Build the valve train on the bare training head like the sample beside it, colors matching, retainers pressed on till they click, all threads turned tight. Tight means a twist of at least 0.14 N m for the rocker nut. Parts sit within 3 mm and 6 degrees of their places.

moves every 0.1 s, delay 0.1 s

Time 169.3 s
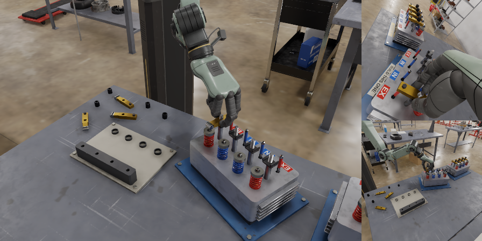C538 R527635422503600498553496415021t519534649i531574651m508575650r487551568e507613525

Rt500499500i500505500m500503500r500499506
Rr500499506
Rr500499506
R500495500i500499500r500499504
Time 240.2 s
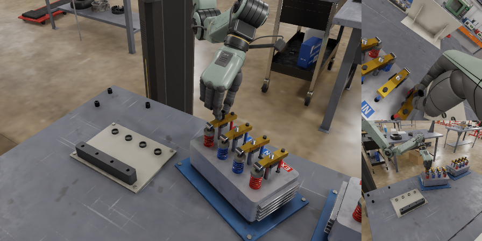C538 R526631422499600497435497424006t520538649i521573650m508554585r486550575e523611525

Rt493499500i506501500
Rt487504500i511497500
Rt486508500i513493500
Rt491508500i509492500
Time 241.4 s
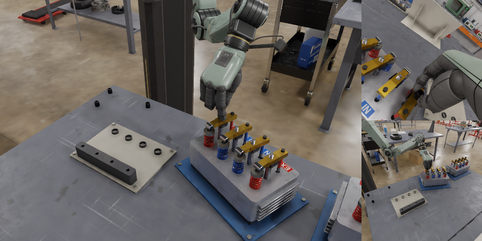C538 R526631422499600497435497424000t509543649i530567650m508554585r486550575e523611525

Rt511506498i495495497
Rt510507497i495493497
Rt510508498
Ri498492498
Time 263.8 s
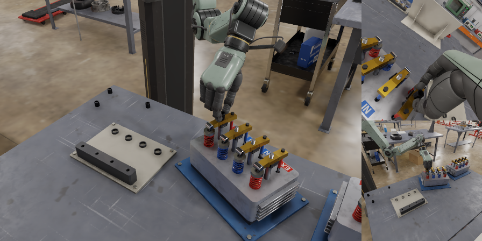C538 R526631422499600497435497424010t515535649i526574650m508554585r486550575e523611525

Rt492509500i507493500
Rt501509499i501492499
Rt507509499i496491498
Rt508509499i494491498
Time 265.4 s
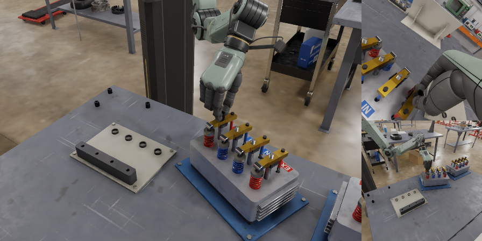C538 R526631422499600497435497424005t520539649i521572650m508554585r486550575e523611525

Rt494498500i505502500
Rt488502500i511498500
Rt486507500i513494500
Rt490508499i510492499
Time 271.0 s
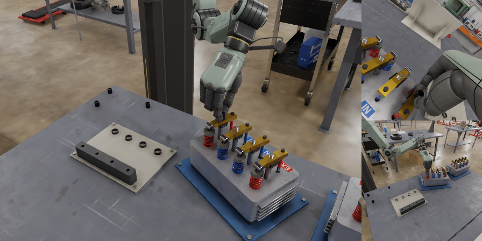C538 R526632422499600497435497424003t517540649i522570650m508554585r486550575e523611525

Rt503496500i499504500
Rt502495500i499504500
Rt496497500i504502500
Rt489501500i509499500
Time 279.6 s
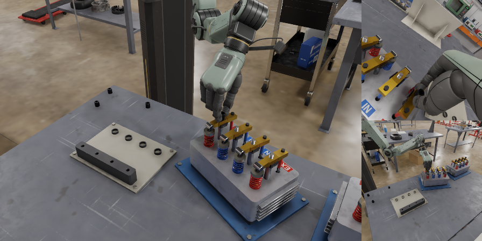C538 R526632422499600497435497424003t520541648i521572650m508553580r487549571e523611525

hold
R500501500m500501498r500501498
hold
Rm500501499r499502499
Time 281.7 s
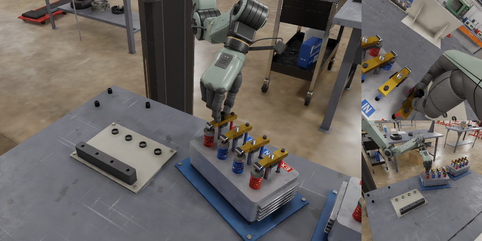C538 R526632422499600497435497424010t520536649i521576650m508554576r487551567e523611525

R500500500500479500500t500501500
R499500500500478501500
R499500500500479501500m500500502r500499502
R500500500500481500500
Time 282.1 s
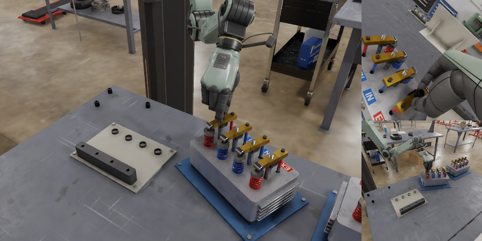C538 R526632422499600497461497408009t520537649i521576650m508554576r487551567e519614528

R500500500500482500500
R499500500500482500500t500499500m500500502r500499504
R500500501500483500500m500497505r500499507
R500500500500483500500m500499505
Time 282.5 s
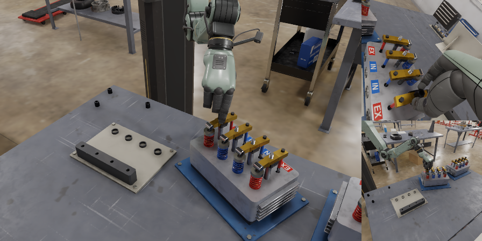C538 R526632422499600497488497401010t520536649i521576650m508554578r487550571e516615530

R500500500500483500500r500499506
R499500500500488500500m500498505r500499504
Rm500498505
Rr500500502
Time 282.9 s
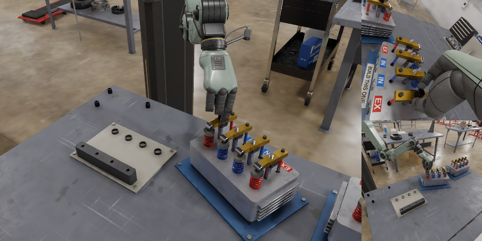C538 R526632422499600497509497400009t520536649i521576650m508551585r487548578e513615530

R501499500m499501502
R501499500500500500500m499501502
hold
Rm500501502
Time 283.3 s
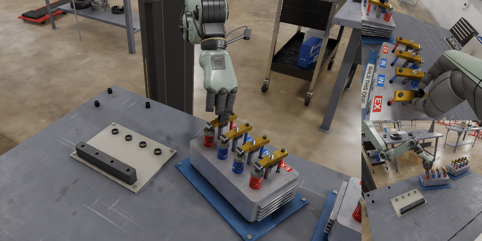C538 R526632422499600497509497400009t520536649i521576650m508551589r487548580e513615530

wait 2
Rt500502500i500497500
Rt500505500i500494500
hold
Rt500504500i500499500
Rt500501500i501496499
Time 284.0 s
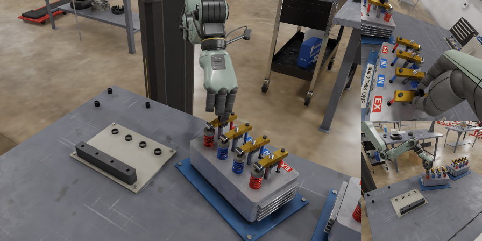C538 R526632422499600497509497400004t520539649i521573651m508552590r487548580e513615530

R500501500t500505499i501492498m500500498r500500498
R500502500t501509497i502488496m500499496r500500496
R500502500t501511497i502487496
R500502501t501512497i502487496m500500496r500500496
R500502501m500500496r500500497
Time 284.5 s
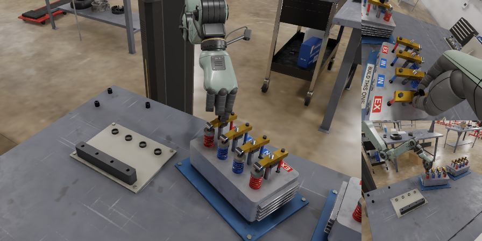C538 R526632422499600497509497400002t520540649i522571650m508552586r487548576e513615530

Rt501511497i502487496m500500496r500500497
R500502500m500500496r500500497
hold
Rm500500496r500501497
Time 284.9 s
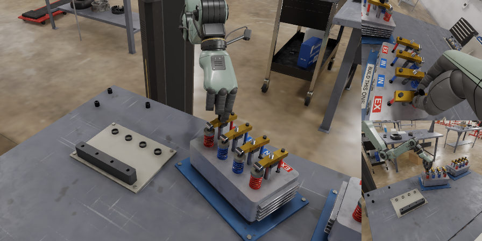C538 R526632422499600497509497400002t520541649i521571650m508552581r487548572e513615530

hold
Rm500500497r500501497
Rm500501498r500501498
hold
Rm500502498r499502499
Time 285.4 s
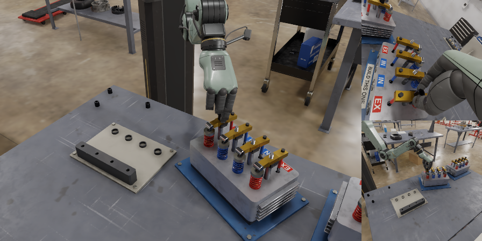C538 R526632422499600497509497400002t520541649i522571650m508553577r487550568e513615530

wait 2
R500502500500501500500
R500502500500507500500
R500502500500513500500
R500502500500515500500
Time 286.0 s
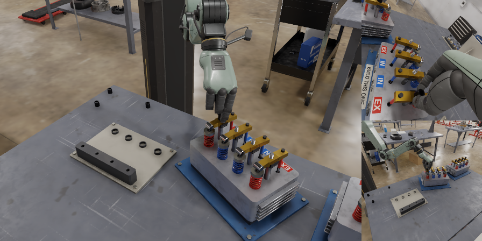C538 R526632422499600497504497400003t519540649i522571650m508554576r486552568e513615530

R500502501500515500500
R499502501500515499500
R499502500501516499500
R499502500501516500500t505511497
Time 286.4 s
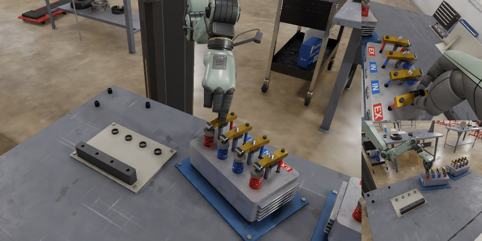C538 R527632422500600496482497402003t517540648i522571650m508554576r486552568e516615530

R499502500500516500500
R499502501500516500500t508512497
R500502501500516500500
R500502500501516500500
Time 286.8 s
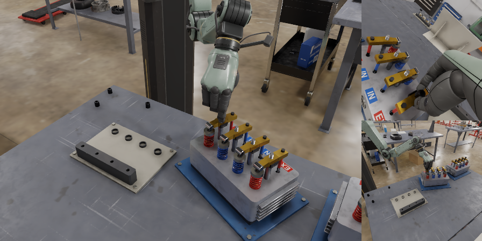C538 R527632422500600497460497409004t515539648i522571650m508554576r486552568e519614529

R499500500500497500500t512513497
Rt514513497i500489497
hold
hold
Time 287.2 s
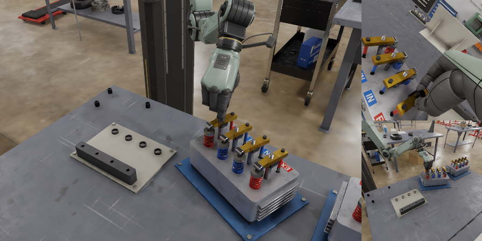C538 R527632421500600496457497410004t514539649i522570650m508554575r486552568e519614528

hold
R500500500500500500500t509510498i501493498
Rt502503499i500498499
Rt500499500i500501500
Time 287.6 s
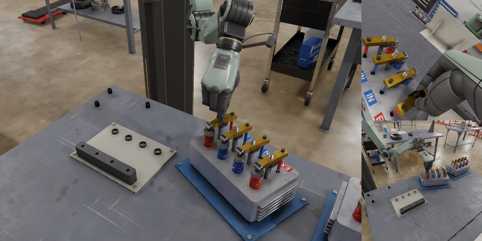C538 R527632421500600496458497409004t514539649i522570651m508554575r486552568e519614528

hold
Rt500499500i500501500
Ri500501500
Rt500497500i499503500
Rt503496500i499506499m500500502r500498504
Rt504498500i499505499m500498508r501497507
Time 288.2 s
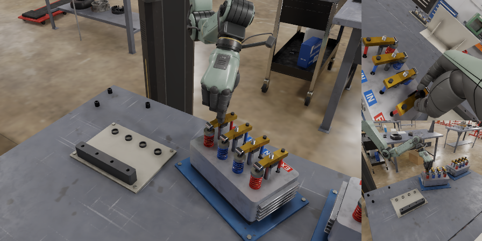C538 R527632421500600496458497410009t514536649i522573651m508554575r486552568e519614528

Rt504501500i499502500m500499506r501497508
Rt503502500m500499509r500499507
Rt503503500m500501505r500500505
Rt504503500
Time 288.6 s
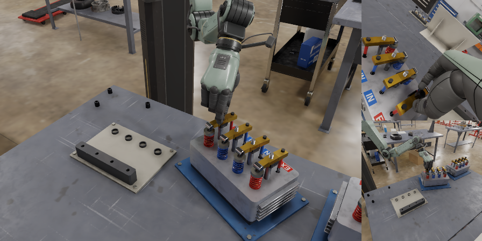C538 R527632422500600496457497410012t517534649i520578650m508553583r487548576e519614528

Rm500500503r500500502
Rt504504500m500500502
Rt505504500m500500502
R501500499500498500500t505504499m500500502
R501500499500492500500t505504499
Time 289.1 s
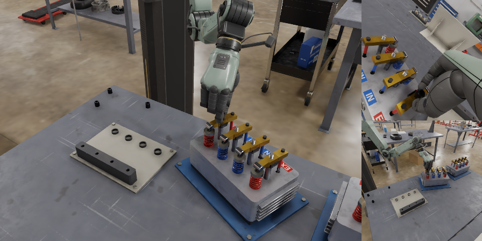C538 R527632422500600497458497409011t518535649i521577651m508553588r486548580e519614528

R500500500500485500500
R500500500500482500500t505505499
R499500500499486500500
hold
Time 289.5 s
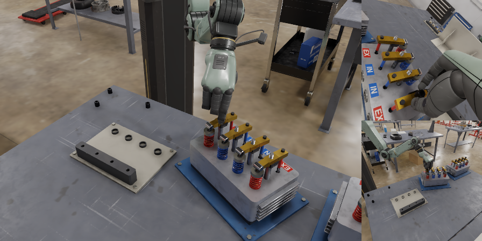C538 R527632422500600497479497402009t521536649i521577650m508553590r486548580e517615530

R500500500500499500500t501503499
Rt500502500
R500499499
Rt499501500
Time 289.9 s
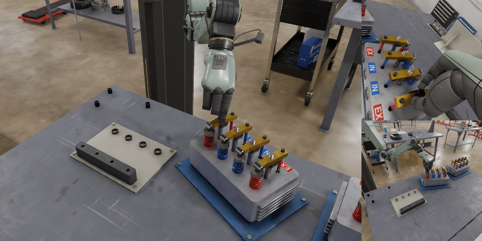C538 R527633422500600497482497402008t522537649i521577650m508553590r486548580e516615530

hold
Rt498501499
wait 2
Rt499500500
Rt499499501i501495500
Ri501494500
Rt500499500i501493500
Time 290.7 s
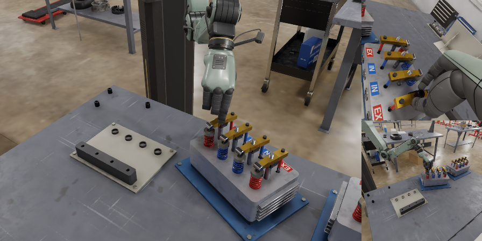C538 R527632422500600497481497402009t520537648i521576651m508553590r486548580e516615530

hold
R500501501t500505499i500495498m500500499r500500499
R500502501t501507499i501494498m500499496r500500497
R500502501t500507499r500500496
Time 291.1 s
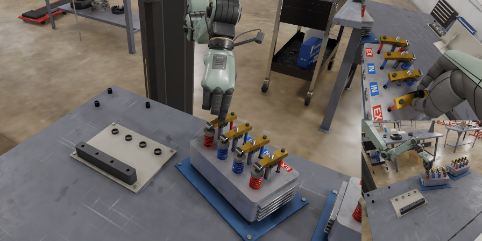C538 R527632422500600497481497402007t520536649i521571651m508553590r486548580e516615530

R500502501t500507499i501493498m500500496
R500502500t500508498i501492497m500500496r500500497
Rt501509498i501490497m500500496r500500497
Rt501510497i502490496m500500496r500500497
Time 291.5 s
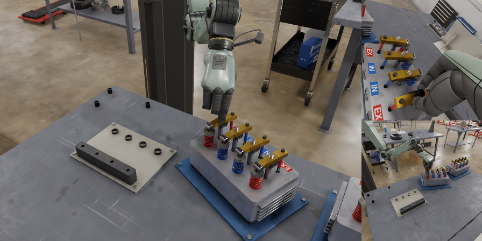C538 R527633422500600496481497402004t519538649i521571650m508553585r486549575e516615530

R500502500t501511497i502489497m500500496r500501497
Rm500500496r500501497
Rm500500496r500501497
Rr500501497
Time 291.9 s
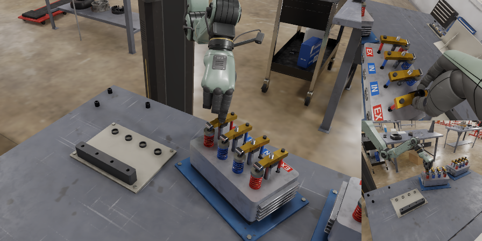C538 R527633422500600496481497402004t519539648i522571650m508553579r486549571e516615530

Rm500501498
hold
Rm500501499r500502498
hold
hold
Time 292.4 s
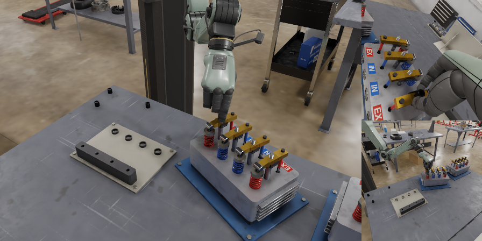C538 R527633422500600496481496402004t519539649i522571650m508554576r486551568e516615530

hold
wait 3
R500502500500502500500
R500502500500505500500
R500502500500508500500
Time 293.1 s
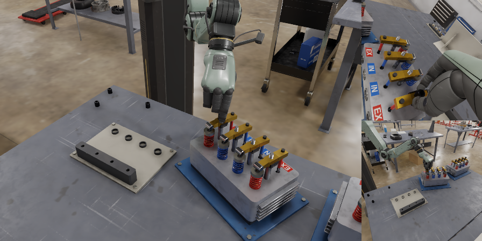C538 R527633422500600496480496402005t519539649i522571650m508554576r486552567e516615530

R500502500501509499500
R500502500501509499500
R499503500500509500500
R499503500500510500500t504511497i501489496
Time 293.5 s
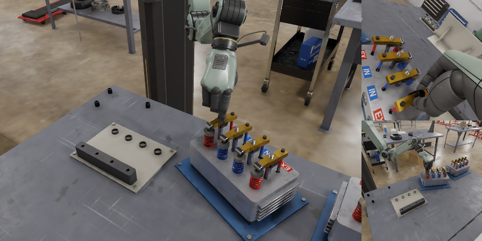C538 R527633422501600496468497405005t517538648i522571650m508554576r486552567e518615530

R499502501500510500500
R500502500501509500500t507512497
R500500499500497500500
hold
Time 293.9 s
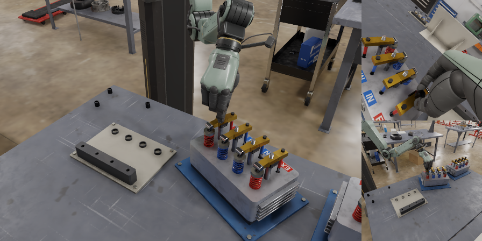C538 R527633421500600496456497410005t514538648i522570650m508554576r486552567e519614528

hold
R500500500500500500500
hold
Rt504506499i500495499
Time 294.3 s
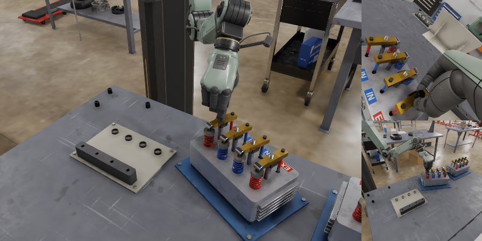C538 R527633421500600496462497408005t516537648i522570650m508554576r486552567e519614529

R500500500t500499500i500500501
Ri500501500
Rt500499500
Rt500499500i500501499
Rt500499500
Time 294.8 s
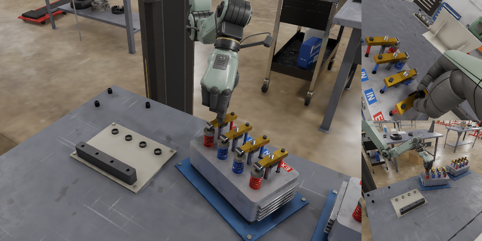C538 R527633421500600496462496408008t515536649i522572650m508554576r486552567e519614529

Rt500498500i499502500
Rt500498500
Rt500499500i500501500
Rt502501500i500502500m500499505r500498505
Rt503502500i500502500r500498506
Rt503502500m500499509r500499506
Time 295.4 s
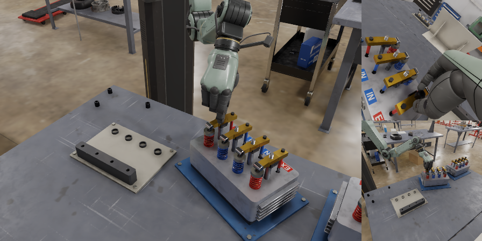C538 R527633421500600496461496408011t516534649i521575650m509553578r486551569e519614529

Rr500499506
Rm499500506r500498505
Rt503502500
R500500500500499500500
